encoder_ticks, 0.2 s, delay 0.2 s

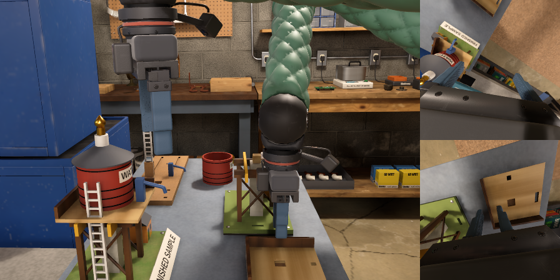R joints -43 135 29 126 104 -53 79, 617 -277 66, 0 1 -100, 33 94 1, 30. L joints 106 7 -90 69 104 -97 63, 858 -159 298, 0 0 -100, 0 100 0, 110. Torso joints 546. Base. Camera 922 327 416, -26 -93 -26, -96 28 -2
1556,3589,2378,3486,3235,1441,2948,30,3252,2126,1019,2838,3229,950,2770,110,546,0,0,2048

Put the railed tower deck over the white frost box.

1539,3594,2373,3484,3219,1457,2956,30,3251,2125,1019,2836,3229,950,2768,110,546,0,0,2048
